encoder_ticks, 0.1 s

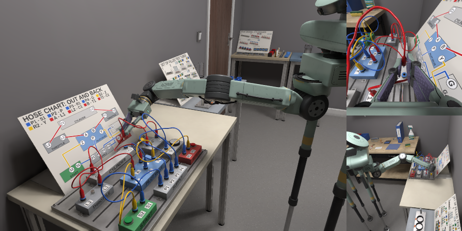R joints -10 105 114 65 -54 -101 68, 942 -11 126, 42 80 -42, 89 -46 0, 11. Torso joints 608. Base. Camera 743 890 579, 0 -92 -40, -100 1 -3
1930,3241,3347,2783,1430,894,2823,11,608,0,0,2048

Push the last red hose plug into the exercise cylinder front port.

1934,3222,3353,2786,1436,896,2803,0,607,0,0,2048
